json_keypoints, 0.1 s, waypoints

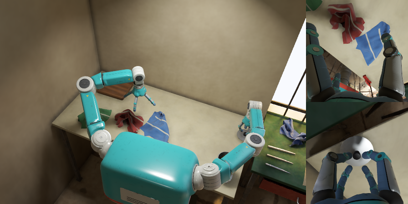R 611 -424 57, 0 -1 -100, -28 96 0, 36, tips 0 -24 122, 24 0 122, 0 26 122, -25 0 123. L 449 229 238, 0 0 -100, 100 -2 0, 126, tips 0 73 123, 96 0 109, 0 -73 123, -96 0 109. Base. Camera -667 -269 1460, 66 24 -71, 35 -94 0
{"right": {"points": [611.1, -423.5, 177.5, 618.4, -451.1, 57.6, 603.0, -397.3, 57.3], "thumb": [0.0, -23.5, 122.3], "index": [24.5, 0.0, 122.2], "middle": [0.0, 25.9, 122.5], "ring": [-24.6, 0.0, 122.5]}, "left": {"points": [449.0, 229.4, 358.3, 522.0, 227.9, 238.3, 376.0, 230.6, 238.3], "thumb": [0.0, 72.9, 123.0], "index": [96.0, 0.0, 108.6], "middle": [0.0, -72.8, 123.0], "ring": [-96.1, 0.0, 108.6]}, "base": [0.0, 0.0, 0.000]}

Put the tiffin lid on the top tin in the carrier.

{"right": {"points": [610.5, -423.3, 157.5, 618.4, -452.1, 37.7, 603.0, -396.3, 37.2], "thumb": [0.0, -25.5, 123.4], "index": [25.5, 0.0, 122.9], "middle": [0.0, 25.8, 122.9], "ring": [-25.6, 0.0, 122.9]}, "left": {"points": [449.2, 229.4, 358.0, 522.3, 228.4, 238.1, 376.2, 230.1, 237.9], "thumb": [0.0, 73.0, 122.8], "index": [95.7, 0.0, 108.9], "middle": [0.0, -72.2, 122.8], "ring": [-96.0, 0.0, 108.4]}, "base": [0.3, 0.0, 0.001]}
